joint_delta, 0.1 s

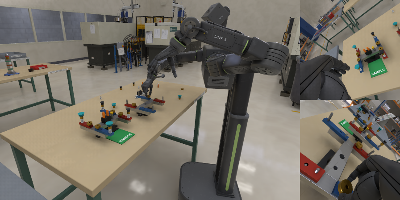R joints 80 33 -93 106 73 -48 11, 479 10 89, 0 -1 -100, 42 91 -1, 13, tips 13 21 104, 13 55 105, 5 38 53, -9 36 47, -18 35 43. L joints 68 122 -43 118 111 -71 5, 317 472 350, 0 0 -100, -100 0 0, 81, tips 13 10 103, 18 -89 104, 3 -89 105, -11 -90 102, -24 -88 86. Torso joints 740. Base. Camera 220 1203 521, 19 -91 -36, -98 -20 0

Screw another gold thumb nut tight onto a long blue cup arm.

R501499501498503499497487t500502500i500498500r500499500l501499501 L499499501500499500501500 B500500500
